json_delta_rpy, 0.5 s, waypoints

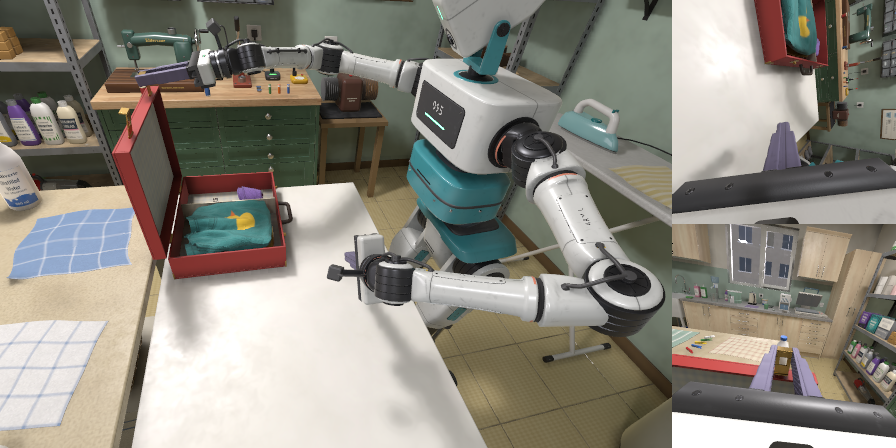R 817 -226 389, 98 -3 -18, -3 -100 0, 26. L 394 182 108, -2 -82 -58, -2 -58 82, 0. Base. Camera 618 729 681, -24 -74 -63, -96 26 7

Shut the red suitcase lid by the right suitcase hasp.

{"right": {"position": {"x": -163.1, "y": 2.4, "z": -38.3}, "rotation": {"roll": 0.3, "pitch": 2.5, "yaw": 0.2}, "grip": 0.18}, "left": {"position": {"x": 0.0, "y": -0.3, "z": 0.1}, "grip": 0.01}}
